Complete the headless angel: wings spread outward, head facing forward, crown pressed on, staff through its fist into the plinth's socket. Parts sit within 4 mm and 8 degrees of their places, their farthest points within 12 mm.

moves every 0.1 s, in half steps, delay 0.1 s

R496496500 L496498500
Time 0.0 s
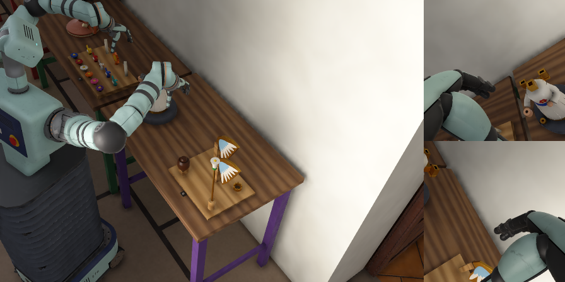C546 R483756548500600500557500582080t513490603i518589604m503590605e441720461 L424749615500600500443500418081t513510603i520411604m505411605e343717627

hold
Li501500500
Lm501500500
Li502500500m502500500
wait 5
R496492498 L496490498e499488494
R496478498e498478500 L494476498e491462483
R494460496e496460498 L494460496500500498500e488442477
R494448496502500498500e500456498 L494448496e488436475
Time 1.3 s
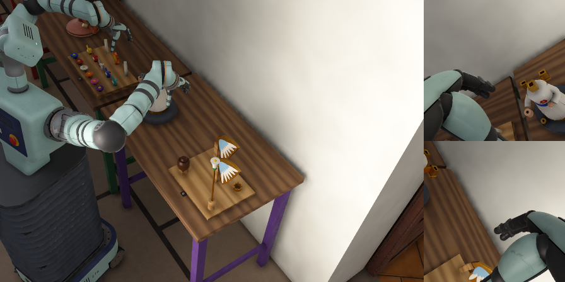C546 R484754548500600500557500582080t513490603i518589604m503590605e440718461 L424747615500600500443500418081t513510603i520411604m505411605e342713626

R494444498e506458499 L494444498e492438475
R496450500500500500500e510460501 L496450500e496448482
R500456502e510460501 L498456502e497454486
R500460504e508460501 L500462504500500500500e499456488
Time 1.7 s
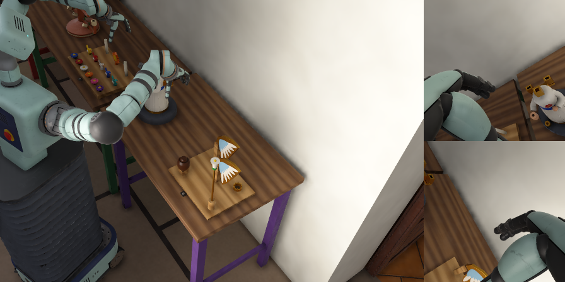C546 R483743547500600501557499582080t513490603i518589604m503590605e440708461 L423736614500600500443500418081t513510603i520411604m505411605e339700621

R498460502e506460500 L498462504e499456488
R498460500e506462500 L498460500e499456488
R496468500500500500500e506464500 L496470500e501460492
R496484500e506474500 L496486500500500500500e500474496
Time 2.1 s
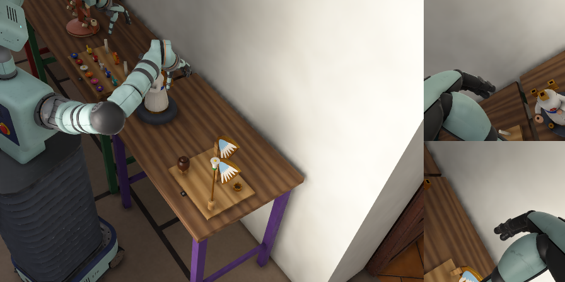C546 R484734547500600500557500582080t513490603i518589604m503590605e442700461 L424727615500600500443500418081t513510603i520411604m505411605e338689618

Re504490502 Le502490498
R498500502 L498500502
hold
hold
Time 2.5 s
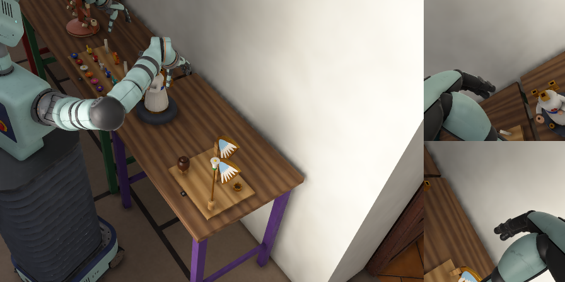C546 R483733547500600500557500582080t513490603i518589604m503590605e442696461 L424726615500600500443500418081t513510603i520411604m505411605e338686618

hold
B501497496
B504492487
B507485475
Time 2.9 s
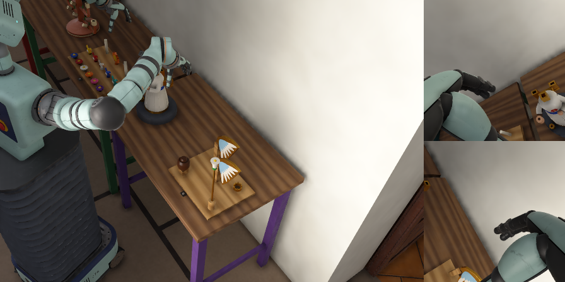C546 R484733547500600500557500582080t513490603i518589604m503590605e442696460 L424726615500600500443500418081t513510603i520411604m505411605e339686617

B509477464
B511471455
B514465446
B515460438
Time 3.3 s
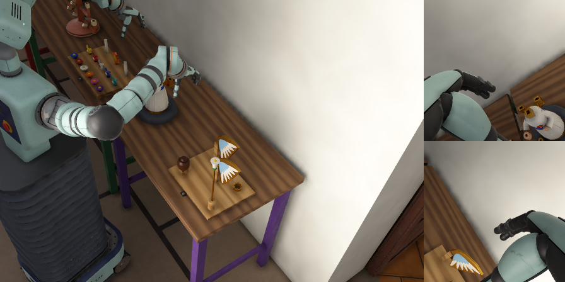C546 R494733531500600500565500576080t513490603i518589604m503590605e444696448 L442726604500600500435500424081t513510603i520411604m505411605e358686615

B516457432
B517454427
B518452424
B518451423
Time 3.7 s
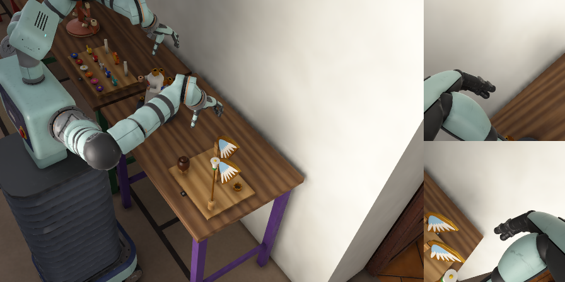C546 R511733493500600500579500561080t513490603i518589604m503590605e444696423 L475726576500600500421500439081t513510603i520411604m505411605e394686605

B518450423
B517452426
B517455429
B516458434
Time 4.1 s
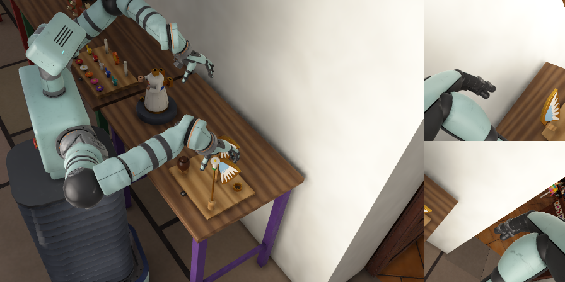C546 R520733448500600500591500540080t513490603i518589604m503590605e438696396 L504726537500600500409500459081t513510603i520411604m505411605e432686584

B514462441
B512467449
B511473457
B509480468
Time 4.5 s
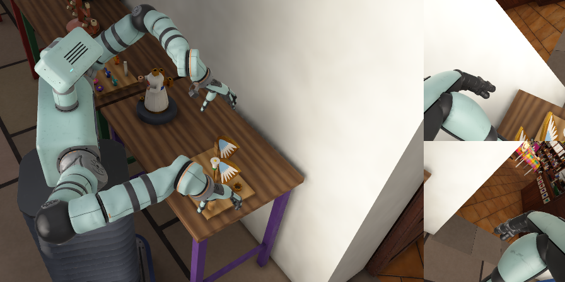C546 R519733411500600500597500523080t513490603i518589604m503590605e429696375 L520726502500600500403500477081t513510603i520411604m505411605e457686562

B506487479
B502494490
hold
hold
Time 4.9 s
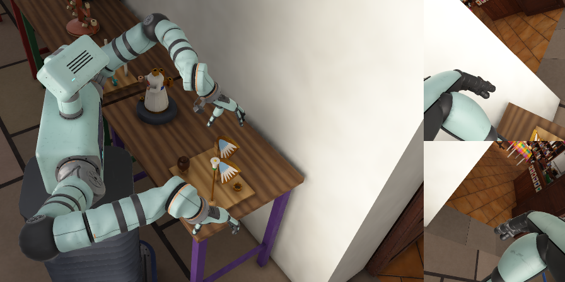C546 R517733398500600501599500516080t513490603i518589604m503590605e424696368 L524726488500600500401500484081t513510603i520411604m505411605e466686553

hold
hold
hold
L503510512t500497501i500506501m500504500
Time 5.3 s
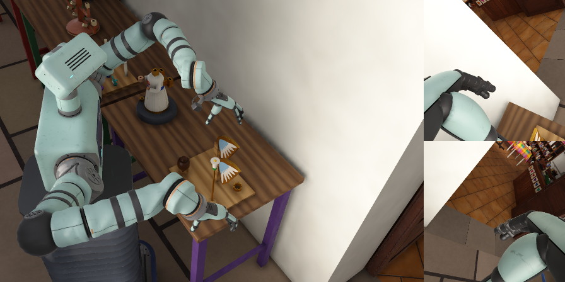C546 R516733399500600500599500516080t513490603i518589604m503590605e425696368 L523726489500600500401500484081t513510603i520411604m505411605e466686552

L503524534498500502500t500491501i500512501m500509500
L505540559496500504500t500489501i500514501m500512500
L508554577494500503500t500488500i500512500m500512500
L509564585494498503500t500489500i500511500m500512500
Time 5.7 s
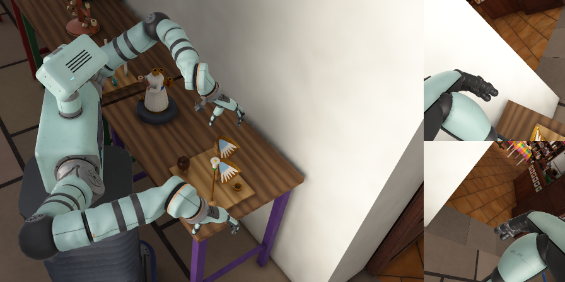C546 R516733398500600500599500516080t513490603i518589604m503590605e425696368 L525732495499600499401498484070t513503605i520422606m505419605e467689559

L511568585494498505500t500489500i500511500m500512500
L511568581494500505500t500487500i500509500m500512500
L509568581494502503500i500505500m500505500
L507570583492502503500t500497500i500503500m500505500
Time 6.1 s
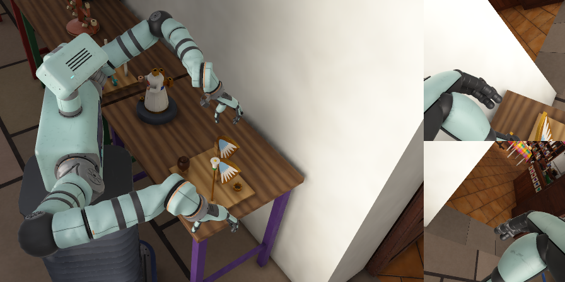C546 R516733399500600500599500516080t513490603i518589604m503590605e425696368 L528747513495600494402494483042t513489605i520436606m505433605e467698576

L505570585490502501500m500501500
L501572586488504499500t501490498i500507499m500507499
L495572586486504495500t500498500i500500499m500501500
L491574582489500491500t500491499i500504499m500505499
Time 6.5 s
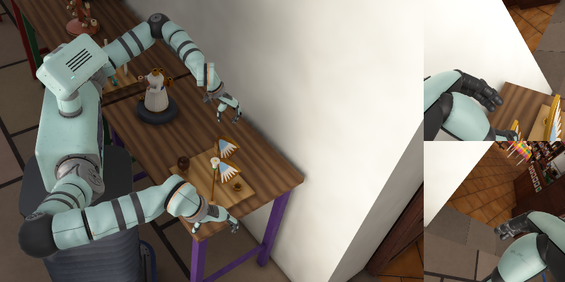C546 R516733398500600500599500516080t513490603i518589604m503590605e424696368 L529763531494599486401492486033t513484604i520440605m505438605e463711593

L490576577491492487500t499503500i500497500m500498500
L494576576493482487500
L498578572497472490500
L499584566501466492500
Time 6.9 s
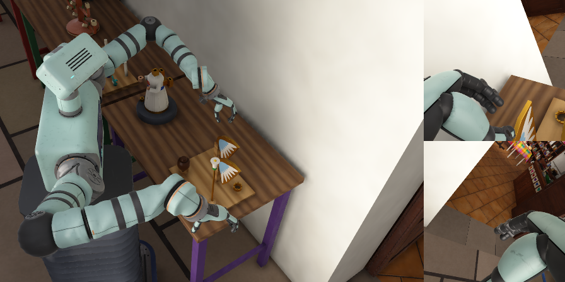C546 R516733399500600500599500516080t513490603i518589604m503590605e424696368 L528781548503598479402499481029t513481604i520440605m505439605e453723607

L499586558502464496500
L494590544504464500500
L490588527504466504500
L489570515501474506500
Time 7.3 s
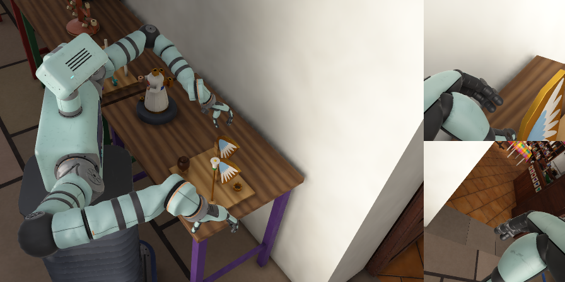C546 R516733399500600500599500516080t513490603i518589604m503590605e425696368 L528800561511598482410502456032t512483604i520439605m505438605e452734609

L491548507500484504500
L494524503500492502500e509508493
hold
hold
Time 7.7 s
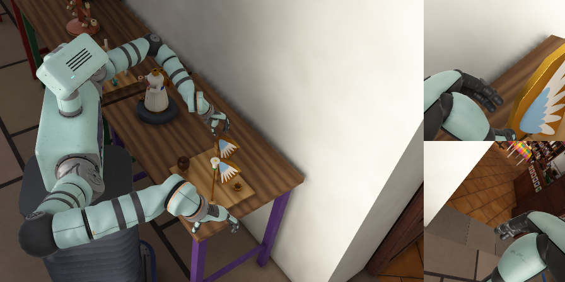C546 R516733399500600500599500516080t513490603i518589604m503590605e425696368 L527812563511598484417499444032t512483604i520439605m505438605e455740607

hold
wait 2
L496496500
L496494500
hold
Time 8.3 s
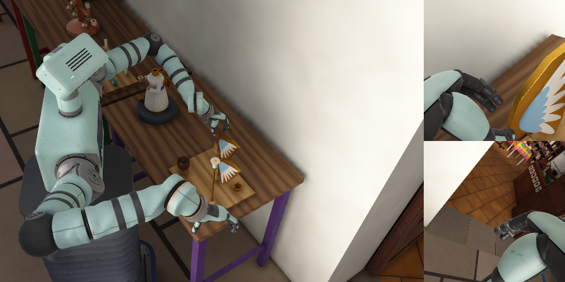C546 R516733399500600500599500516080t513490603i518589604m503590605e425696368 L527812563510598484417499444032t512483604i520439605m505438605e455740607

hold
hold
L498516502500498500500t500496500i500504500m500504500
L498534500
L500538496500498498500i500504500m500504500
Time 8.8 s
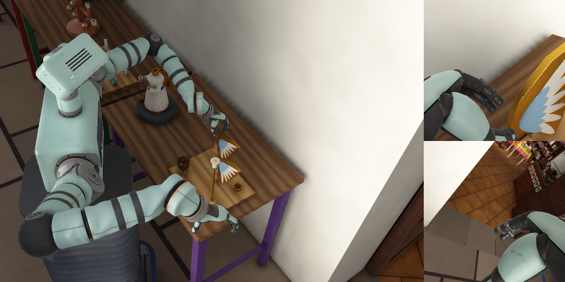C546 R516733399500600500599500516080t513490603i518589604m503590605e425696368 L527814563510598484418499443031t512482604i520439605m505439605e455741606

L502534496t500497500i500504500m500504500
L500522498t500497500i500504500m500504500
L498512500i500504500m500504500
R496496502 L498504498t500497500i500504500m500504500
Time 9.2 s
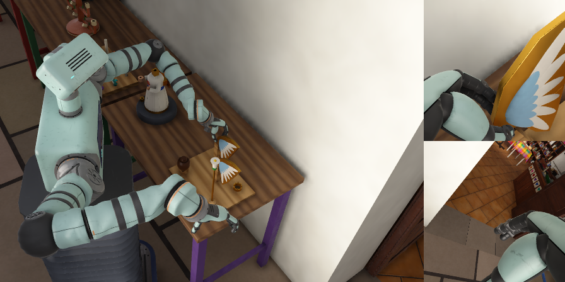C546 R516733399500600500599500516080t513490603i518589604m503590605e425696368 L527821562511598484418500442021t513478604i520445605m505444605e456746605

Lt500497500i500504500m500504500
Li500504500m500504500
Lt500497500i500504500m500504500
Lt500497500i500499500m500505500
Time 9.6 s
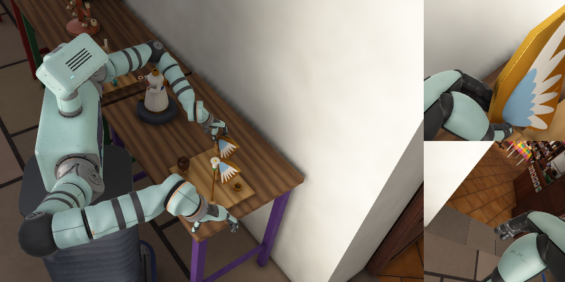C546 R516733399500600500599500516080t513490603i518589604m503590605e425696368 L527822562511598484418500443014t513475604i520449605m505449605e457747604

L498498502t500497500m500505500
Lt500497500i500498500m500499500
Lt500496500
Lt502484494i499508497m499509495
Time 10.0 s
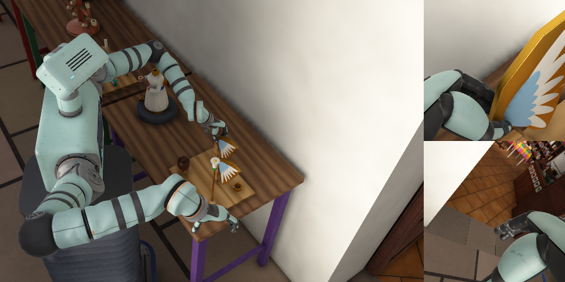C546 R516733399500600500599500516080t513490603i518589604m503590605e425696368 L528822562511598484418500443010t513473604i520449605m505452606e456747604

Lt504469484i497517493m499519490
Lt507460471i496523488m498526483
Li496521489m499525484
Li497521489
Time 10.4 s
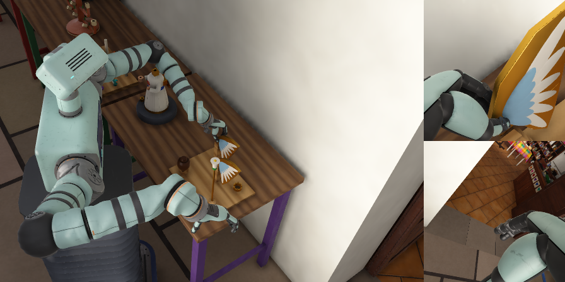C546 R516733399500600500599500516080t513490603i518589604m503590605e425696368 L528822562511598484418500443004t513468603i519452604m504452605e456747604

Lt506462472
Lm498525484
hold
hold
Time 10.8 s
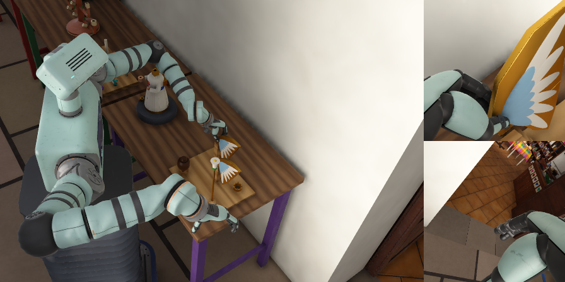C546 R516733399500600500599500516080t513490603i518589604m503590605e425696368 L528822562511598484418500443003t513468603i519452604m505452605e456747604

L498484500
L496472500
L496464500
L498458500
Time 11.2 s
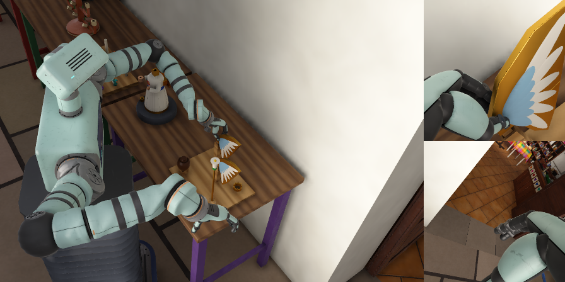C546 R516733399500600500599500516080t513490603i518589604m503590605e425696368 L528820562511598484418500443003t514468603i519452604m505452605e456745605

L496454500
L492452501498502500500
L477458508492510495500t503463473i497523488m498523484
L459466513485516491500e444472542
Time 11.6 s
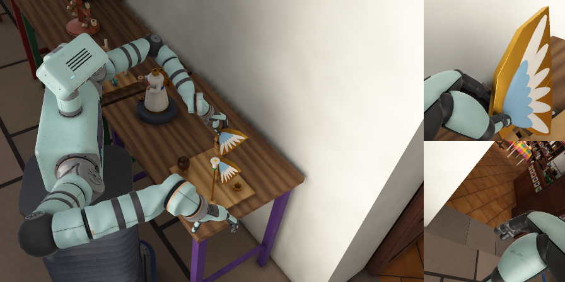C546 R516733399500600500599500516080t513490603i518589604m503590605e424696368 L527811562511598484418500443002t517467603i518450605m505455605e455740607

L444482517481522486500
L438496521483526485500
L436500523485530485500t500463474i496524487m498521485
L438500523489534485500
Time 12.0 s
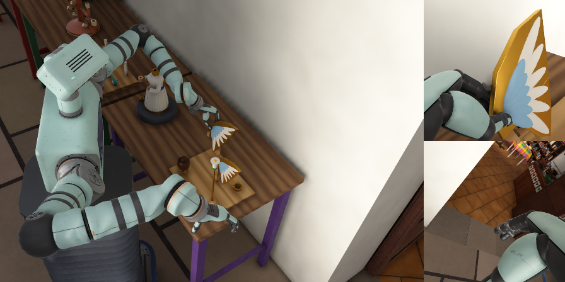C546 R516733399500600500599500516080t513490603i518589604m503590605e425697368 L517807565517594470410502457002t518467603i519450605m505455605e439737617

L442500523493536487500
L446496524495536488500
L450494524499536488500t499463473
L452492526501536490500
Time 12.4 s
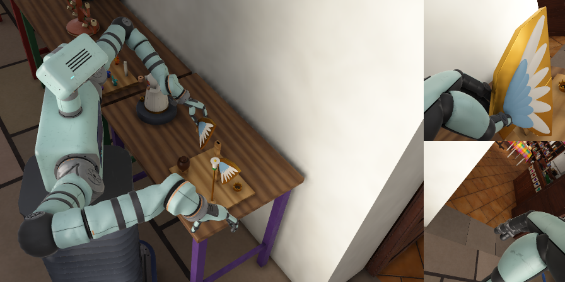C546 R516733399500600500599500516080t513490603i518589604m503590605e425697368 L504806570517590460402510481002t517467603i520450605m505455605e423734622

L452488526501536492500
L454488524503536492500
L456486524505536492500
L456484524505536492500t499462474i495522488
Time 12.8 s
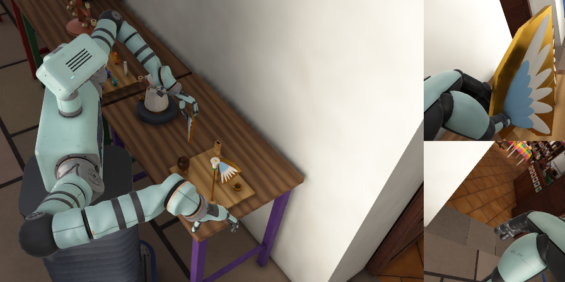C546 R516733399500600500599500516080t513490603i518589604m503590605e425697368 L494805575512590458402518509003t516468603i520451605m505455605e413727623

L458484527505538492500
L458484527504538494500
L458482527506536497500
L457482529506536497500
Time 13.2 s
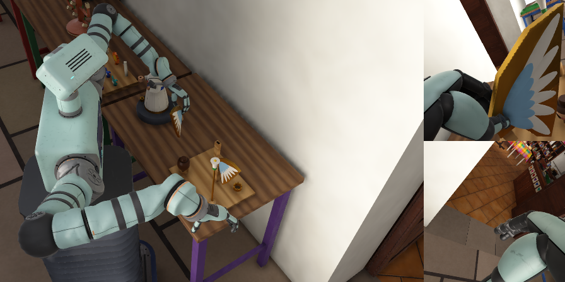C546 R516733399500600500599500516080t513490603i518589604m503590605e425697368 L484801581506591459410523536003t514468603i520452605m505453605e408720622

L459482529506538497500
L459480529506538497500i496519490m497525483
L461478529506536499500t506463475m497527481
L461476529506536499500t511465477m496529480
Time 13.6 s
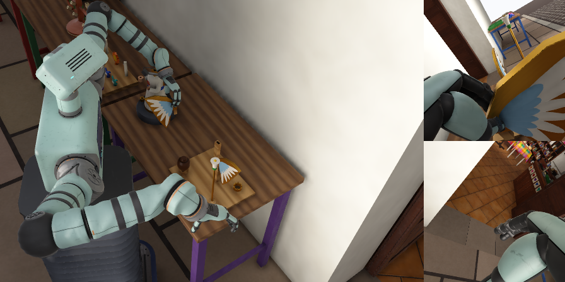C546 R516733399500600500599500516080t513490603i518589604m503590605e425697368 L475798587498593463424523561001t505466601i519456603m506450607e403718621

L461474531506538499500t518469480i498510494m496529478
L461474533508538501500t523474483i498508496m496527483
L461474535508538501500t523478487i499505499m496524485
L463474537506538502500
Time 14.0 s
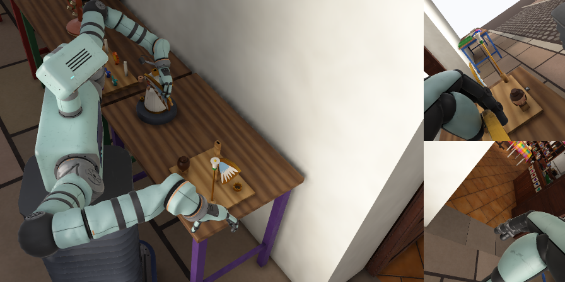C546 R516733399500600500599500516080t513490603i518589604m503590605e425697368 L466793594490595469445520581000t494450591i516470596m506456604e400717621

L463474537506538502500
L463474539506538502500t517488492i499502499m498514490
L464474541508538503500
L473476534506530502500
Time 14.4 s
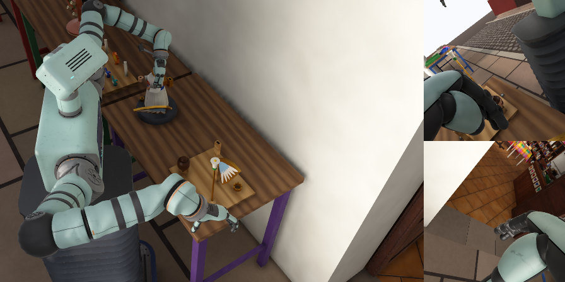C546 R516733399500600500599500516080t513490603i518589604m503590605e425697368 L457788603481596477470516594000t499442589i515474595m505465600e399717621

L487486517t518487491
L498496504502504500500
hold
Lt516490494i501499502m499512492
